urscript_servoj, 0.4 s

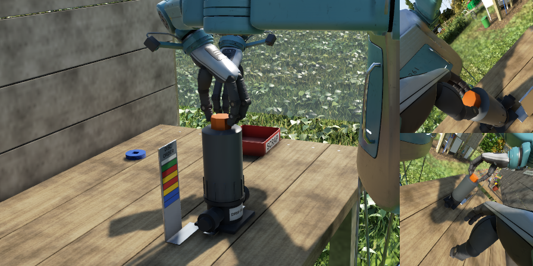R joints 80 71 -83 111 106 -54 -44, 423 -254 175, 0 0 -100, 26 97 0, 69, tips 15 5 125, 21 88 126, 4 89 125. L joints 98 -7 -98 60 120 -112 -137, 409 -4 222, 1 1 -100, 90 -45 0, 36, tips 15 -20 125, 21 -72 126, 4 -70 126. Torso joints 322. Base. Camera 262 1017 509, 18 -94 -30, -98 -17 -5
servoj([1.3878, 1.2356, -1.4536, 1.9377, 1.8568, -0.9460, -0.7659]) # right
rq_move(72) # right
set_thumb([0.015, 0.005, 0.125]) # right
set_index([0.021, 0.088, 0.126]) # right
set_middle([0.004, 0.089, 0.125]) # right
servoj([1.7120, -0.1185, -1.7118, 1.0443, 2.0869, -1.9546, -2.3856]) # left
rq_move(160) # left
set_thumb([0.015, -0.020, 0.125]) # left
set_index([0.021, -0.072, 0.126]) # left
set_middle([0.004, -0.070, 0.126]) # left
set_torso([0.322])
set_base([0.000, 0.000, 0.0000])

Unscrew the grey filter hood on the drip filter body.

servoj([1.3879, 1.2357, -1.4536, 1.9386, 1.8563, -0.9459, -0.7649]) # right
rq_move(70) # right
set_thumb([0.015, 0.004, 0.125]) # right
set_index([0.021, 0.089, 0.126]) # right
servoj([1.7121, -0.1173, -1.7117, 1.0465, 2.0867, -1.9535, -2.3847]) # left
rq_move(206) # left
set_thumb([0.019, -0.062, 0.109]) # left
set_index([0.020, -0.045, 0.116]) # left
set_middle([0.005, -0.057, 0.121]) # left
